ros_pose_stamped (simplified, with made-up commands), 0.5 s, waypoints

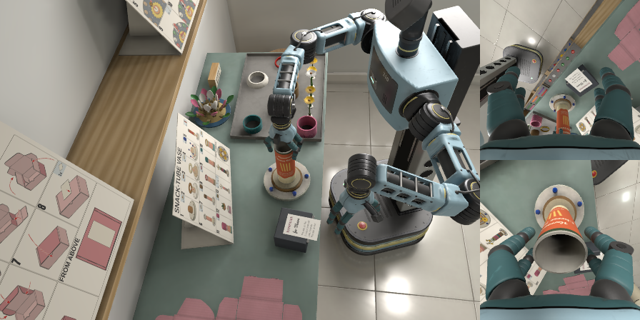R 484 94 213, -1 0 -100, -78 62 1, 71, tips 19 -44 131, 19 43 131, -19 43 131, -19 -44 131. L 369 430 297, 0 0 -100, 96 28 0, 112, tips 19 66 131, 19 -66 131, -19 -66 131, -19 66 131. Base. Camera 643 913 1362, 0 -58 -81, -97 20 -14
right_pose: {position: {x: 0.4840, y: 0.0941, z: 0.2134}, orientation: {x: 0.434, y: -0.901, z: -0.003, w: 0.003}}
right_gripper: {position: 0.0707}
right_thumb: {thumb_x: 0.0188, thumb_y: -0.0436, thumb_z: 0.1311}
right_index: {index_x: 0.0186, index_y: 0.0433, index_z: 0.1313}
right_middle: {middle_x: -0.0186, middle_y: 0.0434, middle_z: 0.1312}
right_ring: {ring_x: -0.0186, ring_y: -0.0438, ring_z: 0.1311}
left_pose: {position: {x: 0.3689, y: 0.4296, z: 0.2966}, orientation: {x: -0.602, y: -0.799, z: 0.001, w: 0.001}}
left_gripper: {position: 0.1117}
left_thumb: {thumb_x: 0.0186, thumb_y: 0.0661, thumb_z: 0.1310}
left_index: {index_x: 0.0186, index_y: -0.0661, index_z: 0.1310}
left_middle: {middle_x: -0.0186, middle_y: -0.0661, middle_z: 0.1310}
left_ring: {ring_x: -0.0186, ring_y: 0.0661, ring_z: 0.1310}
base: {forward: 0.0000, left: 0.0000, turn_left: 0.000}

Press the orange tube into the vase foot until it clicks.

right_pose: {position: {x: 0.4843, y: 0.0949, z: 0.2569}, orientation: {x: 0.434, y: -0.901, z: 0.001, w: -0.001}}
right_gripper: {position: 0.0712}
right_thumb: {thumb_x: 0.0188, thumb_y: -0.0444, thumb_z: 0.1310}
right_index: {index_x: 0.0186, index_y: 0.0435, index_z: 0.1313}
right_middle: {middle_x: -0.0186, middle_y: 0.0436, middle_z: 0.1312}
right_ring: {ring_x: -0.0186, ring_y: -0.0440, ring_z: 0.1310}
left_pose: {position: {x: 0.3687, y: 0.4297, z: 0.2966}, orientation: {x: -0.602, y: -0.799, z: 0.000, w: 0.001}}
base: {forward: 0.0001, left: 0.0002, turn_left: 0.000}
